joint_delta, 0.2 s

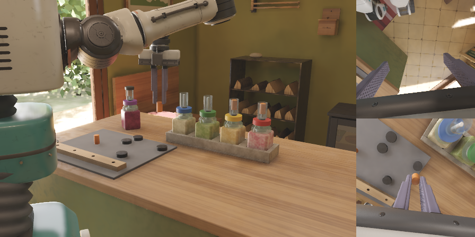R joints -23 107 18 99 -75 82 43, 400 -477 186, 0 1 -100, -48 -88 -1, 18. L joints -28 133 53 127 129 -80 63, 316 197 289, 0 0 -100, 0 100 0, 128. Torso joints 383. Base. Camera -701 -144 439, 91 -33 -27, -34 -94 0

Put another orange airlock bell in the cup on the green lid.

R522485510414492560416492 L499500499502498502501500 T501 B500500500
